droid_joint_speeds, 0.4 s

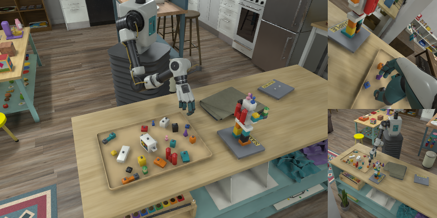R joints 25 21 107 -1 -103 41, 494 -391 125, -2 5 -100, 71 -70 -5, 40, tips 15 20 124, 23 75 125, 6 75 125, -10 41 66, -21 39 60. Torso joints 327. Base. Camera 803 -1246 833, -36 70 -62, 89 46 -1

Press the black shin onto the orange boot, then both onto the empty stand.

[-0.44, 0.31, 0.05, 0.04, 0.25, 0.50, 0.56, 0.000, 0.000, 0.000, 0.000, 0.000, 0.000, 0.000, 0.000, 0.000, 0.000, 0.000, 0.000, 0.000, 0.000, 0.000, 0.000, 0.000, 0.000, 0.000]
